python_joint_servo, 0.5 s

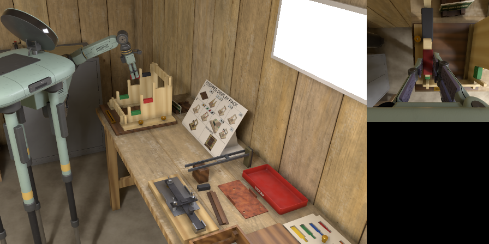R joints -36 104 66 88 80 100 -18, 771 -125 225, 20 -16 -97, -64 -77 0, 21. Torso joints 609. Base. Camera -982 -1281 1051, 80 37 -48, 44 -90 4
arm.servo_j([-0.625, 1.817, 1.148, 1.544, 1.399, 1.743, -0.314])
arm.gripper.move(0.021)
torso.move(0.609)
base.move(0.000, 0.000, 0.000)

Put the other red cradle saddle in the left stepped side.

arm.servo_j([-0.653, 1.759, 1.193, 1.622, 1.439, 1.687, -0.336])
arm.gripper.move(0.012)
